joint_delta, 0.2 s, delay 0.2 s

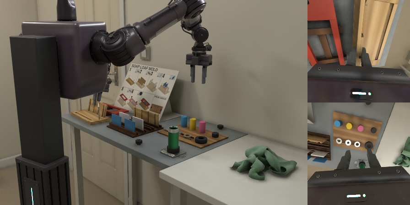R joints 133 39 -140 86 -72 33 128, 542 -319 271, 0 0 -100, 0 -100 0, 43. L joints 99 27 -135 64 -70 28 14, 543 313 74, -21 9 -97, -91 34 23, 12. Torso joints 813. Base. Camera -869 -961 570, 82 51 -25, 53 -85 0

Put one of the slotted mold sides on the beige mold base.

R497500500499503499500500 L499655593660556340528488 T502 B500500500
